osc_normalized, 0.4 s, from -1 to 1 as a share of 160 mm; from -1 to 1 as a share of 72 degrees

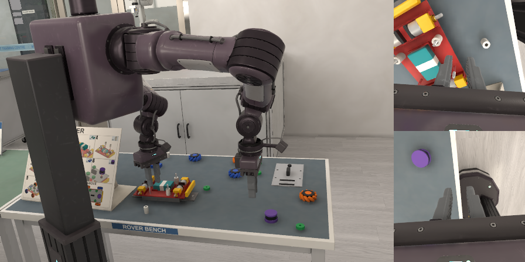R 290 -357 951, 0 0 -100, -88 -48 0, 22. L 228 32 899, 0 0 -100, -100 2 0, 22. Base. Camera -490 -967 1482, 65 69 -32, 70 -71 -9

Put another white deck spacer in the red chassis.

[-0.002, -0.001, 0.000, 0.000, 0.000, 0.000, 0.60, -0.317, -0.061, -0.199, 0.002, 0.000, -0.166, 0.60, 0.000, 0.000, 0.000]
